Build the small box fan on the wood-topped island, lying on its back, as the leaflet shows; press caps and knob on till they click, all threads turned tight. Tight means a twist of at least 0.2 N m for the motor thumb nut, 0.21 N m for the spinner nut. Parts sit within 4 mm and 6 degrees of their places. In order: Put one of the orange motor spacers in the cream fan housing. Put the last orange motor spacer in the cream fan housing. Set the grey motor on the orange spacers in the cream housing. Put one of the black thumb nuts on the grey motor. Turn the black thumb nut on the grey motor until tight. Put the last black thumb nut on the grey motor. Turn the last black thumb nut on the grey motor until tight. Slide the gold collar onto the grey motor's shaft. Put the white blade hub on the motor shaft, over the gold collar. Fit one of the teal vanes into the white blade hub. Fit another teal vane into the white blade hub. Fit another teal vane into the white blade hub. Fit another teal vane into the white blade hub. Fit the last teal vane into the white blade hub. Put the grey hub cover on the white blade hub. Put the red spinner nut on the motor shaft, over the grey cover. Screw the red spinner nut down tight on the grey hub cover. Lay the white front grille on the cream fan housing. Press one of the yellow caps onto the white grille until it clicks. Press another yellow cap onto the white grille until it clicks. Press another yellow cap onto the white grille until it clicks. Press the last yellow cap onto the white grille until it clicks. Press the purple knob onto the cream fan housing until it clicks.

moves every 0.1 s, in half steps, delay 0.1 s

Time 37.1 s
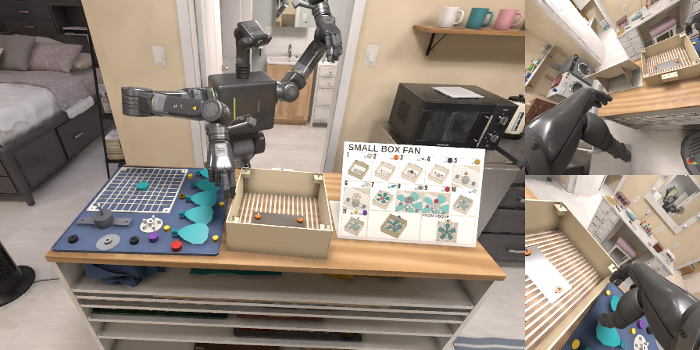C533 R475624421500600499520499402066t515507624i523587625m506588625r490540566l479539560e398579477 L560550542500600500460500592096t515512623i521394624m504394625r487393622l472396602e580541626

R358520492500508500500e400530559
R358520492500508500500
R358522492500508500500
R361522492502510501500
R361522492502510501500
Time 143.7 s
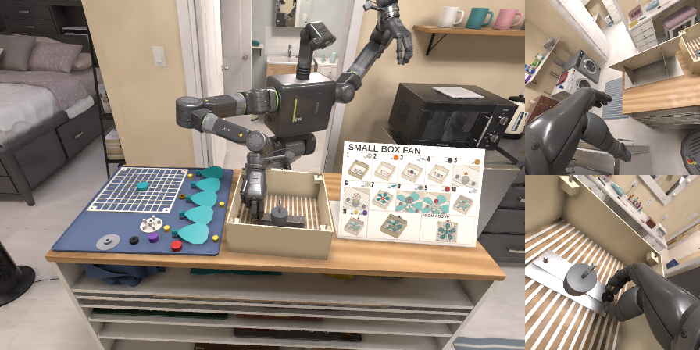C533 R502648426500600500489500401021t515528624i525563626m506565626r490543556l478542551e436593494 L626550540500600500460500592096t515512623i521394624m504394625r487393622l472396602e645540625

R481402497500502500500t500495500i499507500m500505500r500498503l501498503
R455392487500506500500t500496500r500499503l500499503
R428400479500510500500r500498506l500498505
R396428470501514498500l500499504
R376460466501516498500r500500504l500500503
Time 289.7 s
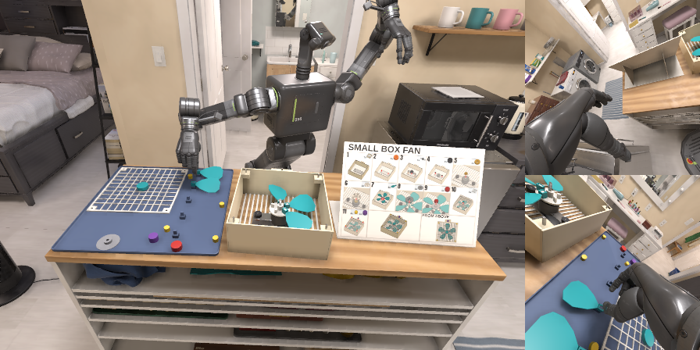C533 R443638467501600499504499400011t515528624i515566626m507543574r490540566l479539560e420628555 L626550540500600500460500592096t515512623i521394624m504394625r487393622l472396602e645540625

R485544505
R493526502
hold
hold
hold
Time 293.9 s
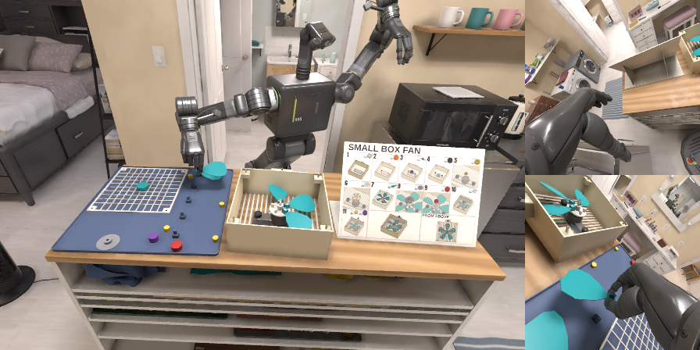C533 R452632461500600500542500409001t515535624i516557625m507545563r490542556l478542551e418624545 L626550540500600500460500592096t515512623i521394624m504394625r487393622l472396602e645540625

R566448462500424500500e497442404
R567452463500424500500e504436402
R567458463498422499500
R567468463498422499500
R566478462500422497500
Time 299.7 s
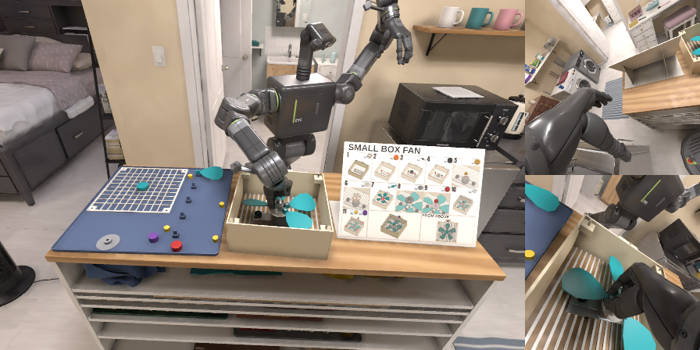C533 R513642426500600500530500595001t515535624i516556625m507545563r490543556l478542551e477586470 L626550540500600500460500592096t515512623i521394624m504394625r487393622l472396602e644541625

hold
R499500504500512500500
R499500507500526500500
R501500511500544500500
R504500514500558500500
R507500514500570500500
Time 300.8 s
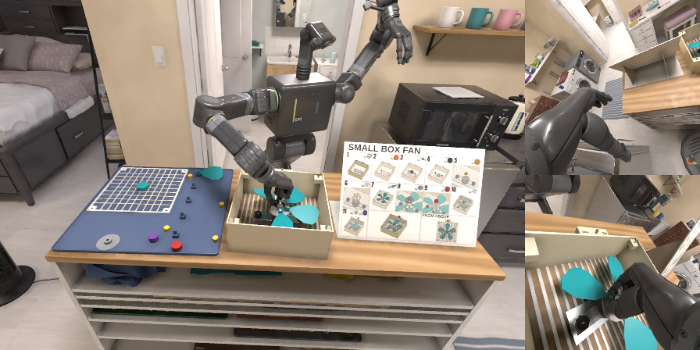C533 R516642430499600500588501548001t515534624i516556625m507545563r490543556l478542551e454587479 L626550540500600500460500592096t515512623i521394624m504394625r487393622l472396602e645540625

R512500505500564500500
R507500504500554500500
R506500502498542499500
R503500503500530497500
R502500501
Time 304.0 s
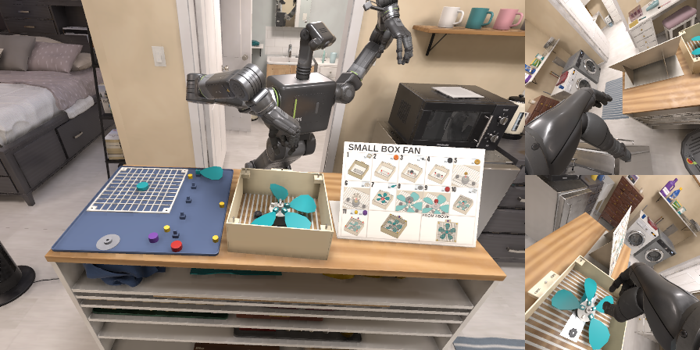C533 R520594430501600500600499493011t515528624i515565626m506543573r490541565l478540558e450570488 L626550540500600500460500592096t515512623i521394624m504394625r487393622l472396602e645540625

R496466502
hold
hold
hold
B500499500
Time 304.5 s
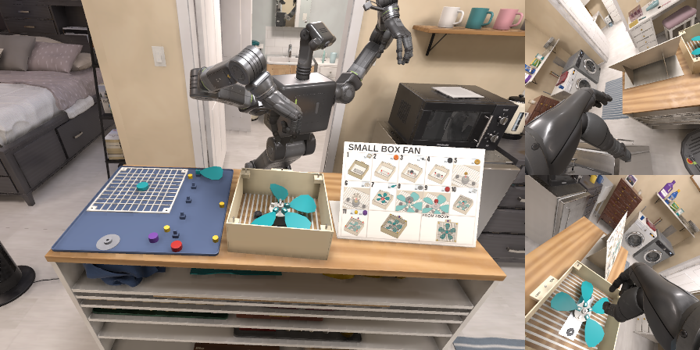C533 R520586430500600500600500493011t515528624i515565626m506543574r490540566l479540559e452567488 L626550540500600500460500592096t515512623i521394624m504394625r487393622l472396602e645540625

B497494500
B492483500
B487470500
B482459500
B478451500
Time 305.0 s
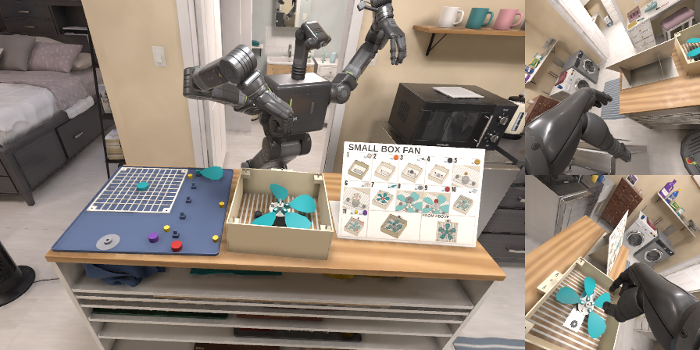C533 R508586430500600500600500493011t515528624i515565626m506543574r490540566l479540559e440567488 L614550541500600500460500592096t515512623i521394624m504394625r487393622l472396602e632540625

R494500500 B475446499
B473442499
B473442500
B475445500
B478451500
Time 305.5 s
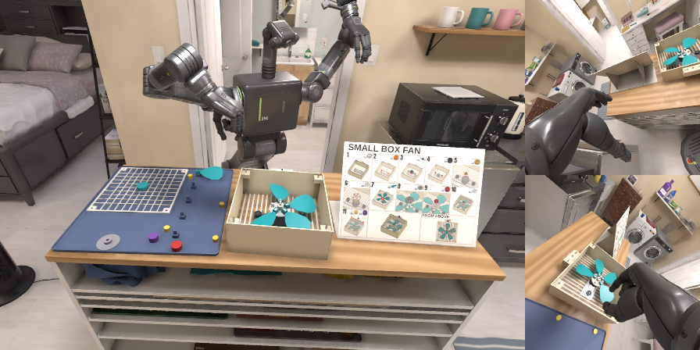C533 R477586431500600500600500493011t515528624i515565626m506543574r490540566l479540559e414567488 L583550541500600500460500592096t515512623i521394624m504394625r487393622l472396602e606540626

B482459499
B487470500
B493483500
hold
hold
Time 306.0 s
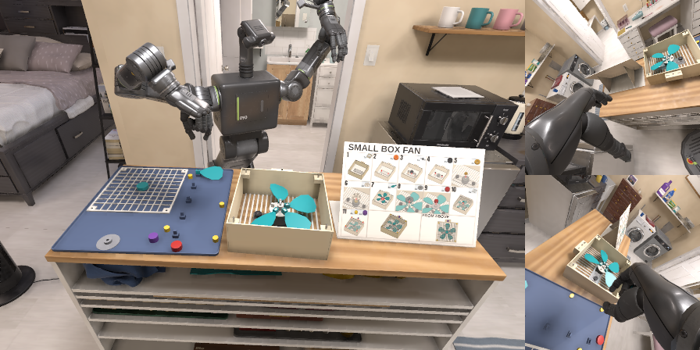C533 R459586431501600500600499493011t515528624i515565626m506543574r490540566l479540559e395566488 L565550541500600500461500592096t515512623i521394624m504394625r487393622l472396602e587541625

hold
hold
hold
hold
hold
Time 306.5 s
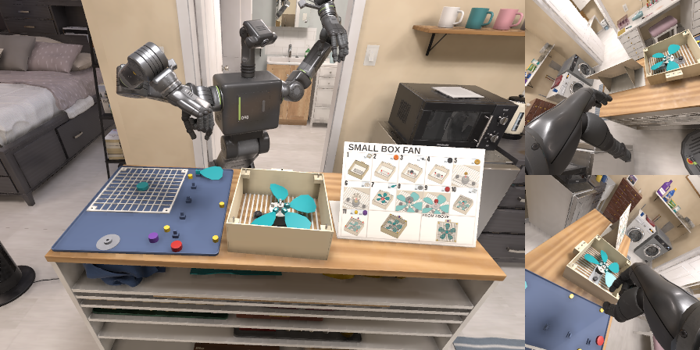C533 R459586431501600500600499493011t515528624i515565626m506543574r490540566l479540559e394567488 L566550541500600500461500592096t515512623i521394624m504394625r487393622l472396602e586541625

hold
R503480503500498500500
R499462507499494502500
R494458522499484502500
R490470536499472502500
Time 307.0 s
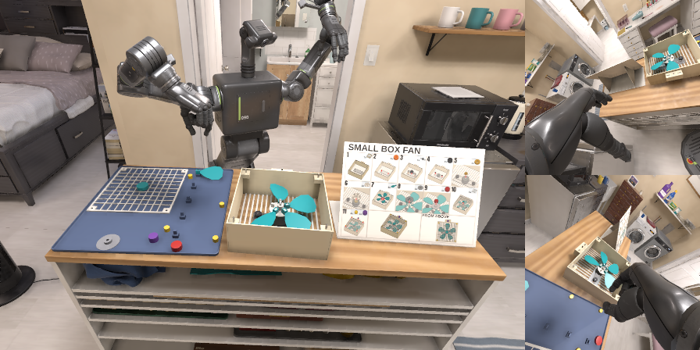C533 R459581433500600499600500497011t515528624i515565626m506543574r490540566l479540559e396565488 L566550541500600500461500592096t515512623i521394624m504394625r487393622l472396602e586541625

R482490554502456501500
R479508567502446501500e481512507
R475542574502440501500e466530508
R474572581500434500500e455542511
R470600586503430500500e450558512
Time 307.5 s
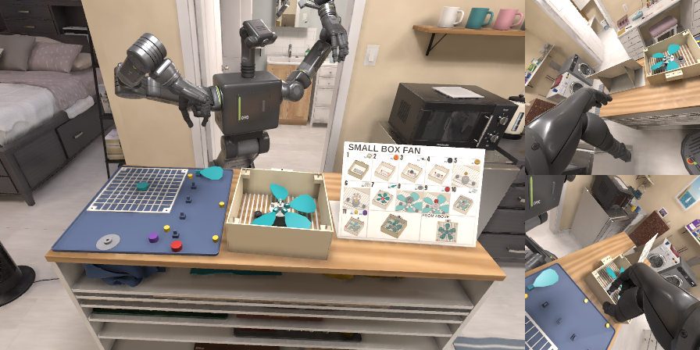C533 R454587449500600499592501540011t515528624i515565626m506543574r490540566l479540559e390570490 L566550541500600500461500592096t515512623i521394624m504394625r487393622l472396602e586541625

R469614590503426500500e453556514
R471618591503426500500
R472618593502424501500
R472616593502426501500
R469616593503426500500
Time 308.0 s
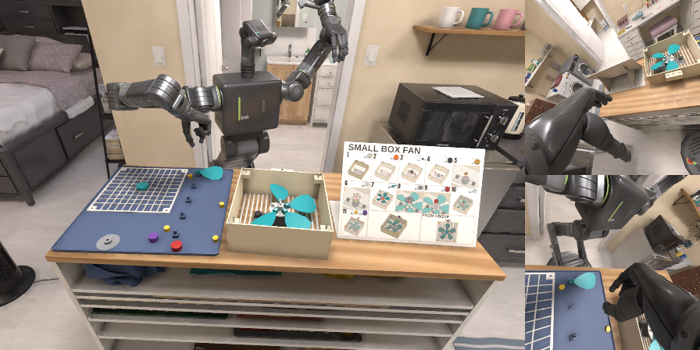C533 R447611468500600499557501582011t515528624i515565626m506543574r490540566l479540559e381581492 L566550541500600500461500592096t515512623i521394624m504394625r487393622l472396602e586541625

R471614591503428500500e476536516
R473608583503432500500
R480594565500446500500
R487582545500462500500
R493562523500480500500
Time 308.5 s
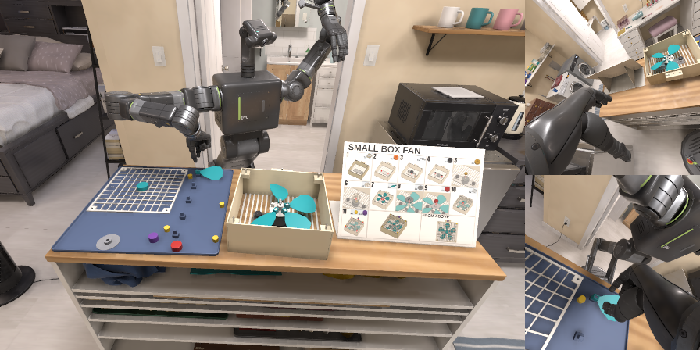C533 R441639489500600499504501600011t515528624i515565626m506543574r490540566l479540559e376591496 L566550541500600500461500592096t515512623i521394624m504394625r487393622l472396602e586541625

R498546509
R500526500
hold
hold
hold
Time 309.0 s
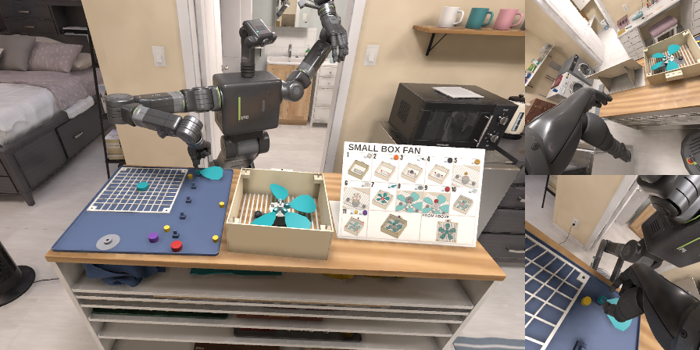C533 R440645490500600499501501600011t515528624i515565626m506543574r490540566l479540559e375592496 L566550541500600500461500592096t515512623i521394624m504394625r487393622l472396602e586541625

hold
hold
R505498497
R507496498
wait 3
R500508497
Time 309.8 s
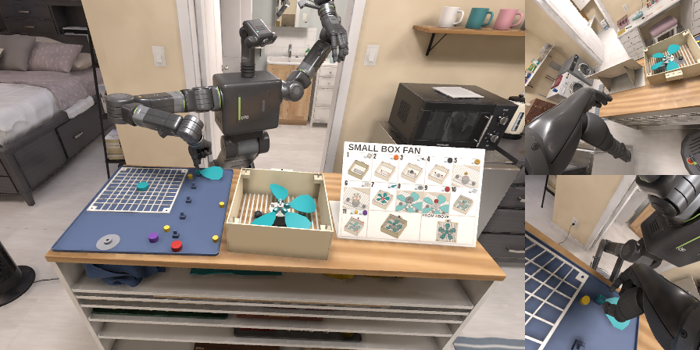C533 R441645490500600499501501600011t515528624i515565626m506543574r490540566l479540559e376592495 L566550541500600500461500592096t515512623i521394624m504394625r487393622l472396602e586541625

R498516499
R498526499
R497528500
R498526499
R500522500
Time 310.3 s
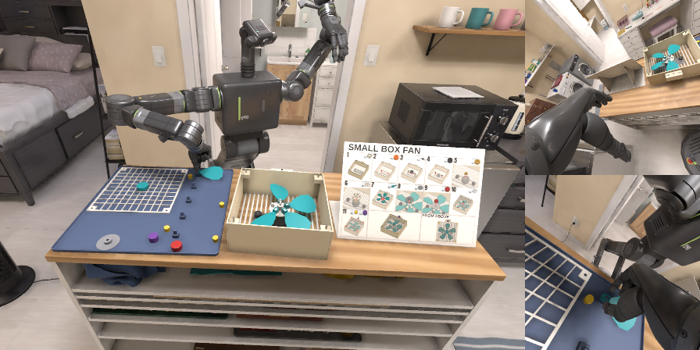C533 R440650490500600499501501600011t515528624i515565626m506543574r490540566l479540559e376593495 L566550541500600500461500592096t515512623i521394624m504394625r487393622l472396602e586541625

R501512498
hold
R501500498
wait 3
Rt500503500i501496500
Rt500505500i501494500
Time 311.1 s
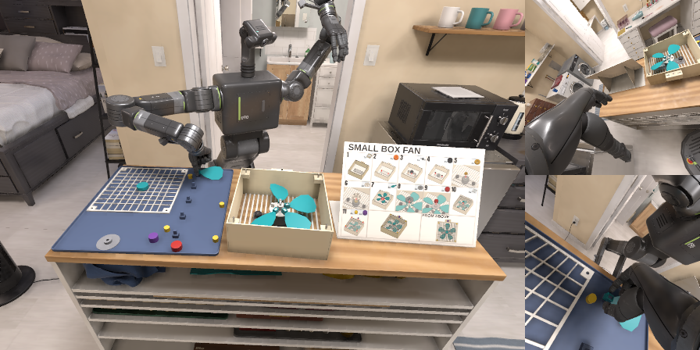C533 R440652490500600499501501600011t515528624i515565626m506543574r490540566l479540559e376594495 L566550541500600500461500592096t515512623i521394624m504394625r487393622l472396602e586541625

Rt500505500i501494500
Rt500504500i501494500
Rt500499500i501494500
Rt500499500i500494500
Rt500505499i500495498
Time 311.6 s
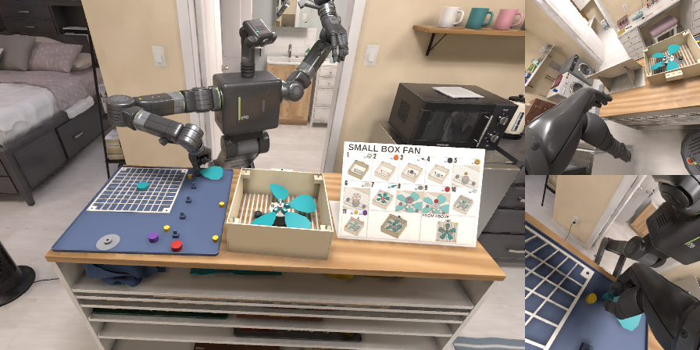C533 R440652490500600499501501600004t515531625i516557627m506543574r490540566l479540559e376594495 L566550541500600500461500592096t515512623i521394624m504394625r487393622l472396602e586541625

Rt501513496i501490495m500500498r500501498l500500499
Rt502520494i503485493m500500497r500500497l500500497
Rt502519494i503484493m500500497r500500497
Rt502517494m500500497r500500497l501500498
Rm500500497r500500497l501501498
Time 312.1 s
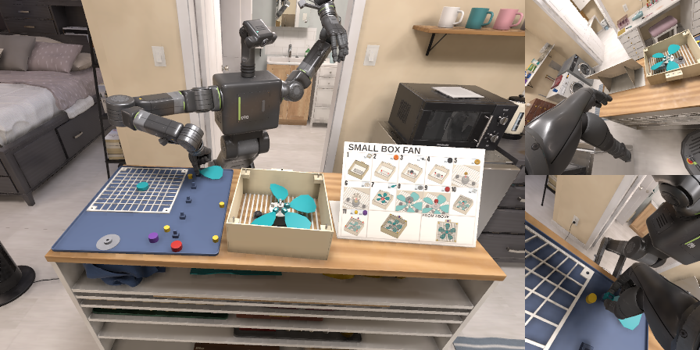C533 R440652490500600499501501600001t515534624i516556625m506543571r490540563l479540556e376594495 L566550541500600500461500592096t515512623i521394624m504394625r487393622l472396602e586541625

Ri503483493m500500497r500500497l501501498
Rm500500497r500500497l500500498
Rm500500497r500501497l500500498
hold
R501492498m500500497r500501498l500501498
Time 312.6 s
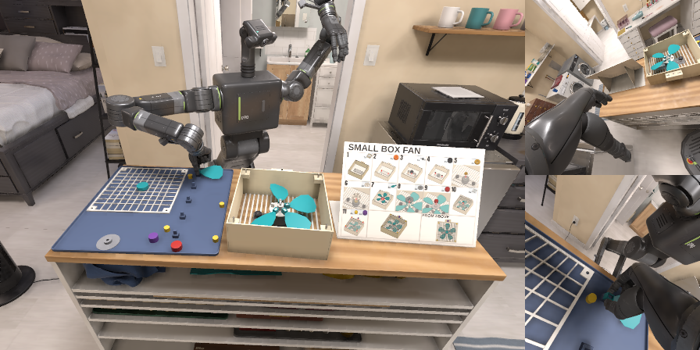C533 R440652489500600499501501600001t515534624i517556626m506544566r490541558l479540553e376594495 L566550541500600500461500592096t515512623i521394624m504394625r487393622l472396602e586541625

R501480498e501488498 Le498500499
R501466498
R503458497502502501500m500501499r499501499l500501499
R509454492502510501500
R519452485501522498500
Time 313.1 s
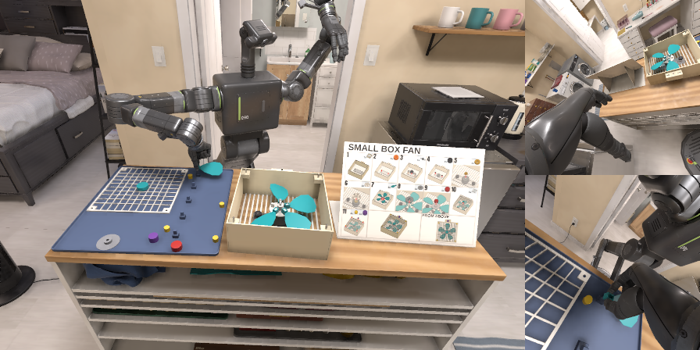C533 R441646489500600500502500600001t515534624i517556626m506544563r490542556l478542551e376592495 L566550541500600500461500592096t515512623i521394624m504394625r487393622l472396602e586541625

R530454475500538500500
R542460465500554500500
R550468458500564500500
R554474454500572500500e504488498
R556474451500576500500
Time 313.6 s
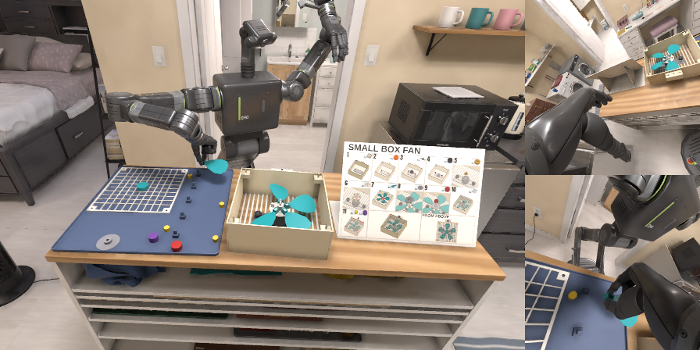C533 R449637482500600500540500591001t515534624i517556626m506545563r490542556l478542551e377590495 L566550541500600500461500592096t515512623i521394624m504394625r487393622l472396602e586541625

R559474451500576500500
R559474451498576499500
R559474451498578499500
R556474451498578499500e506484500
R559474451498578499500e507478498
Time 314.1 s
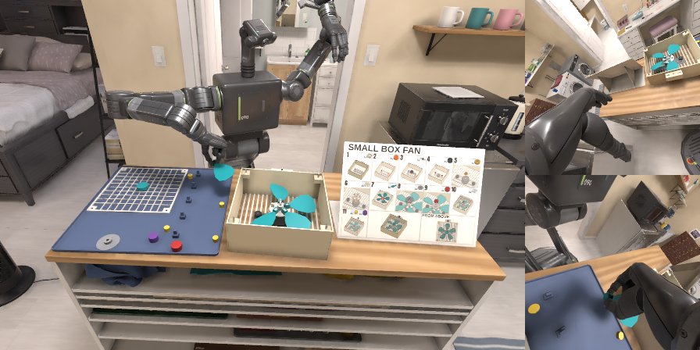C533 R463631470500600501587500549001t515534624i517556626m506545563r490542556l478542551e378588494 L566550541500600500461500592096t515512623i521394624m504394625r487393622l472396602e586540625

R558474452498576499500t504516495r500501500e512474495
R558474452498576499500
R558476452499578502500
R559478451499578502500
R559480451497578500500
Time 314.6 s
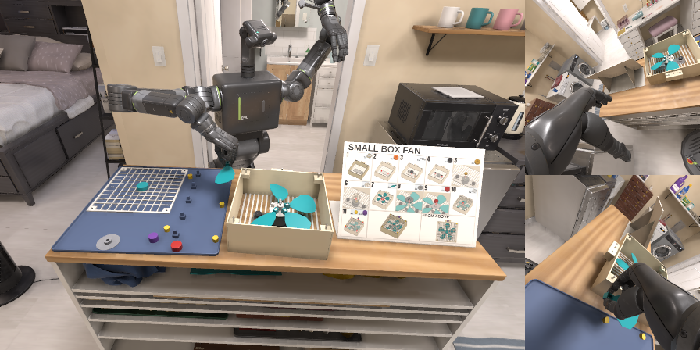C533 R477624457499600501598501481001t516534624i517556626m506545563r490543556l478542551e383579491 L566550541500600500461500592096t515512623i521394624m504394625r487393622l472396602e586541625

R559482451497576500500e548444481
R559488451497578500500e562434480
R558490452497578500500e577430479
R558492449497578500500e588434479
R558492449497578500500e601438479
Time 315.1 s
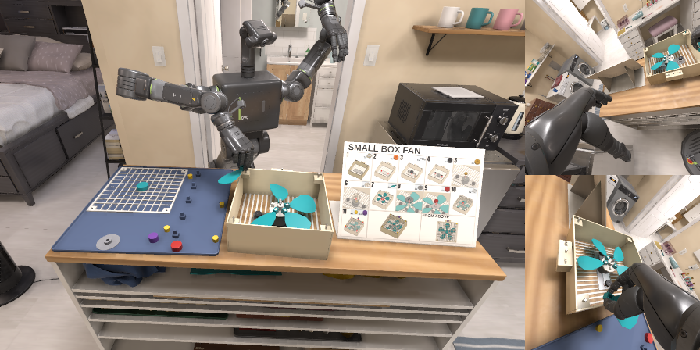C533 R491621446500600501567501426001t516534624i517556626m506545563r490543556l478542551e399565485 L566550541500600500461500592096t515512623i521394624m504394625r487393622l472396602e586540625

R558494449499578502500e612446481
R558494452499578502500e621454484
R556496451499576502500e628464487
R555496452499576502500
R552500455499572502500
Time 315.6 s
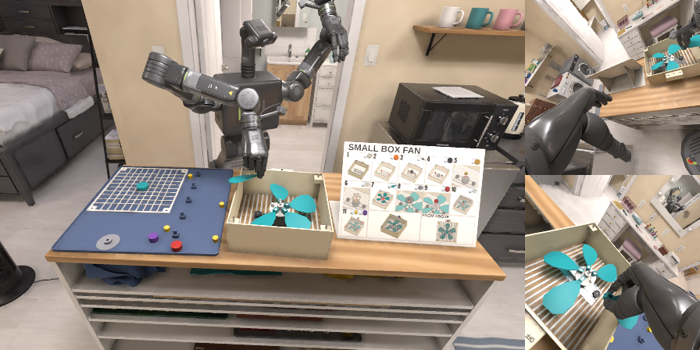C533 R505620434500600501509501400001t516534624i517556626m506545563r490543556l478542551e428555481 L566550541500600500461500592096t515512623i521394624m504394625r487393622l472396602e586541625

R547504461499564502500
R539512468497552500500
R531526474497542500500e574532488
R519544482499530502500e551542484
R511564488500518500500e533544481
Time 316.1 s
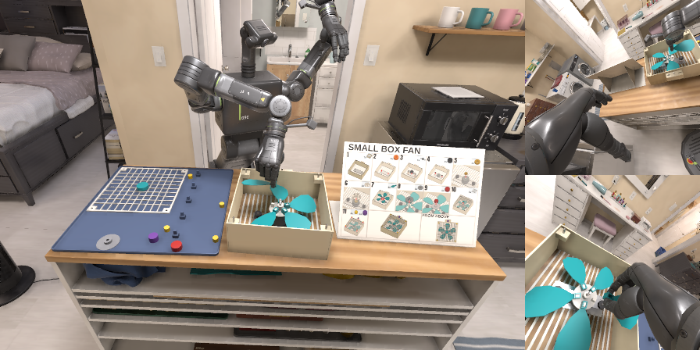C533 R514623427500600500469500405001t516534624i517556626m506545563r490543556l478542551e447558480 L566550541500600500461500592096t515512623i521394624m504394625r487393622l472396602e586541625

R502566494e518532486
R500554497
R497534500
R499516502
R499504502
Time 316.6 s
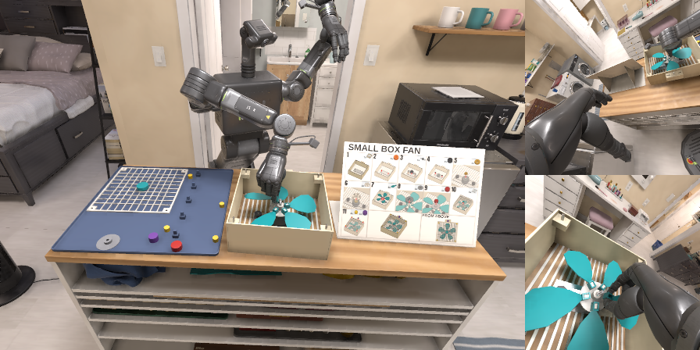C533 R515636425500600500465500406001t516534624i517556626m506545563r490543556l478542551e452565476 L566550541500600500461500592096t515512623i521394624m504394625r487393622l472396602e586541625

hold
hold
hold
hold
R494498500
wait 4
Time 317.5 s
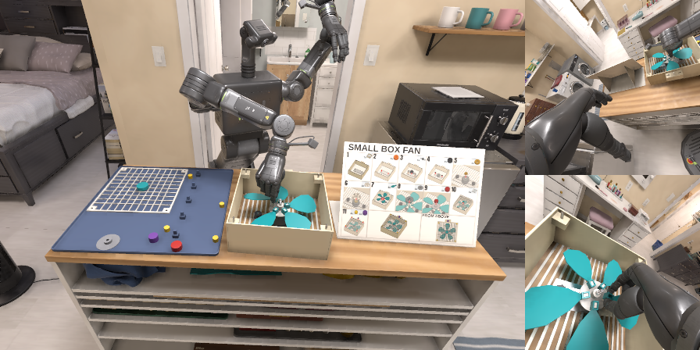C533 R514636426500600500465500406001t516534624i517556626m506545563r490543556l478542551e451565476 L566550541500600500461500592096t515512623i521394624m504394625r487393622l472396602e586541625

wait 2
R497500500
R493502499
R491504498500502500500
R494506498
R498508499
R500508500
R498506499
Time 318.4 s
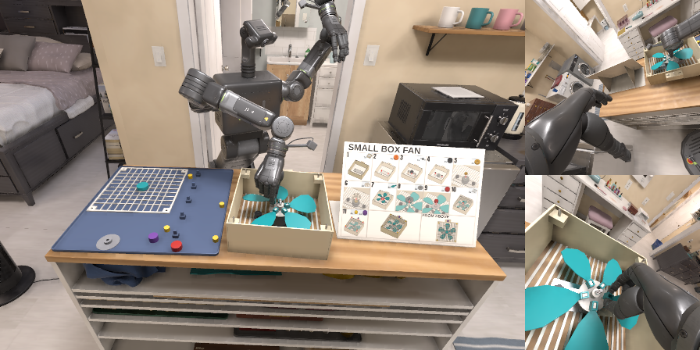C533 R513638425500600500464500407001t516534624i517556626m506545563r490543556l478542551e451566476 L566550541500600500461500592096t515512623i521394624m504394625r487393622l472396602e586541625

R497508500
R498510499e498514493
R500512500e495520490
R500512500e495520490
R500512500e498516493
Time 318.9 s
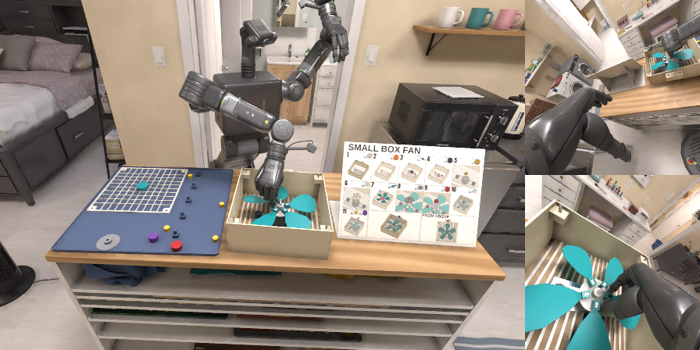C533 R513640425500600500464500407001t516534624i517556626m506545563r490543556l478542551e451569474 L566550541500600500461500592096t515512623i521394624m504394625r487393622l472396602e586540625

R500508500e500508497
hold
hold
hold
R500500500500502500500
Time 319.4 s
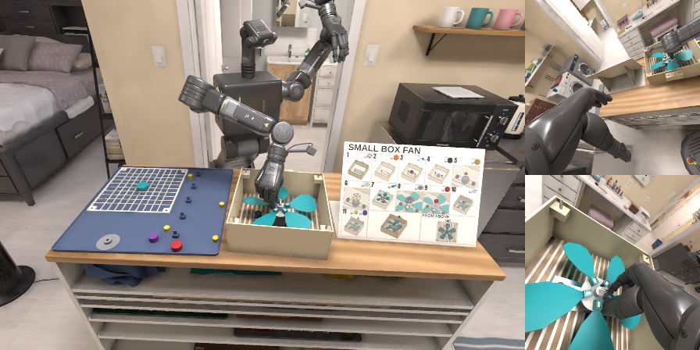C533 R513642425500600500464500407001t516534624i517556626m506545563r490543556l478542551e450570474 L566550541500600500461500592096t515512623i521394624m504394625r487393622l472396602e586541625

R500500500500506500500
hold
hold
hold
R499498502t501509498i500491497
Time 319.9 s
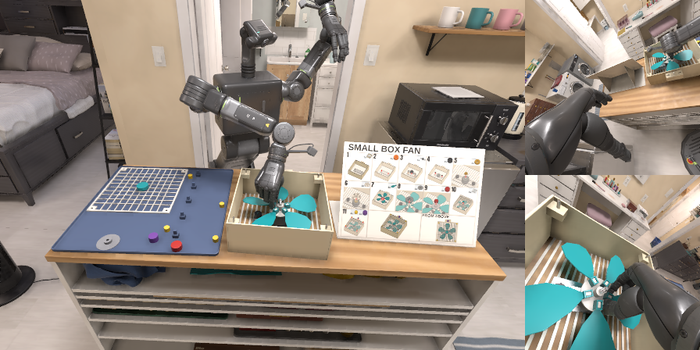C533 R513642425500600500461500408001t516534624i517556626m506545563r490543556l478542551e451571474 L566550541500600500461500592096t515512623i521394624m504394625r487393622l472396602e586541625

Rt501500500i500499500
Rt500499500i500501500
R498496499t500499500i501501500
R498490499t500498500i500502500
R498480499t500498500i500502500
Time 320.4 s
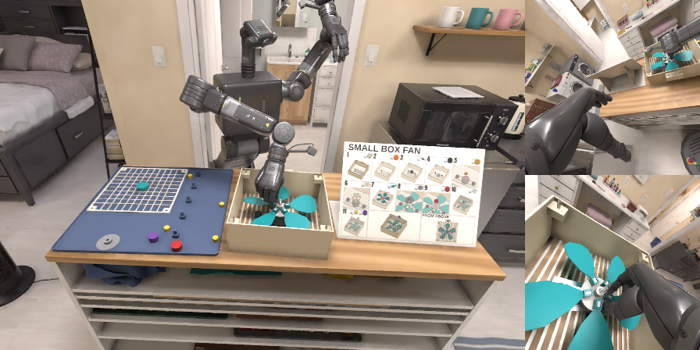C533 R513641426500600500461500408005t516532625i517558626m506545563r490543556l478542551e451570474 L566550541500600500461500592096t515512623i521394624m504394625r487393622l472396602e586541625

R500474500t500495500i499507500m500500502r500499502l500498503
R499472502t500497500m500499507r500498506l500499503
R499480502i498504500m500500505r500500505l501498506
Rm500500503r500499503l500500503
R498498499t499500500m500500502r500500502l500500503
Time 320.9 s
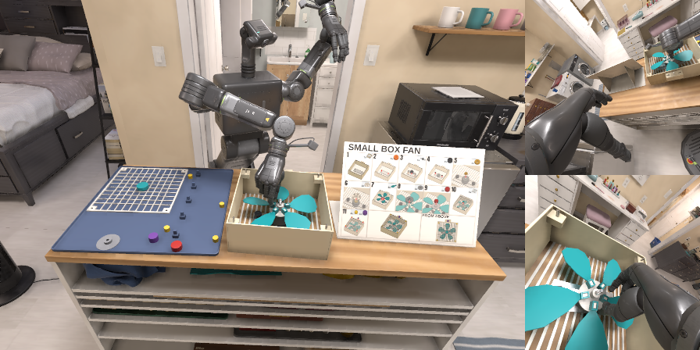C533 R513637426500600500461500408011t516528625i516565626m506544568r490541561l478540555e451568475 L566550541500600500461500592096t515512623i521394624m504394625r487393622l472396602e586541625

Rm500500502r500500502l500500502
Rm500500502r500500502
Rt500499500i500502500
Rt500491502i499512502m500500501
Rt500477502i499526501m500500502r500500501
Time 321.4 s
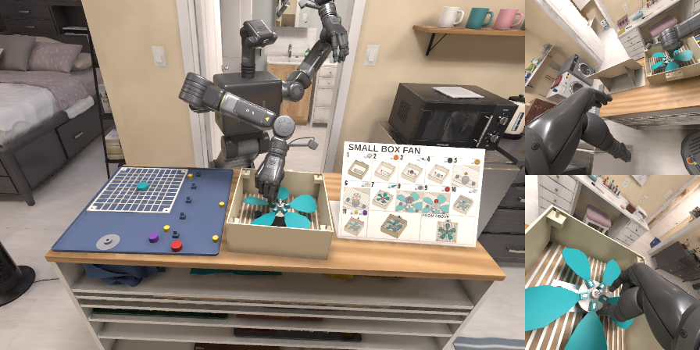C533 R513636426500600500461500408013t515527625i515567626m507544571r490541564l478540558e451568475 L566550541500600500461500592096t515512623i521394624m504394625r487393622l472396602e586541625

Rt500468499i500533498l501500501
Rt500470497i501527496m500500502r500500502
Rm500500502r500499501
Rr500499501l500499501
hold
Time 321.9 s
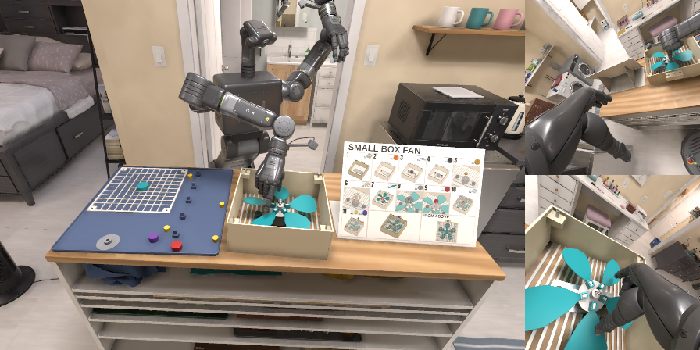C533 R513636426500600500461500408070t515489623i515604624m507544574r490540566l479540559e451568475 L566550541500600500461500592096t515512623i521394624m504394625r487393622l472396602e586541625

hold
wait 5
R497482500t500509501i500495501
R491464498500502500500t500515501i500489501
R474452493500504500500t500514499i500488500
R450454488500506500500t500511494i500492498e459472507 L497498500
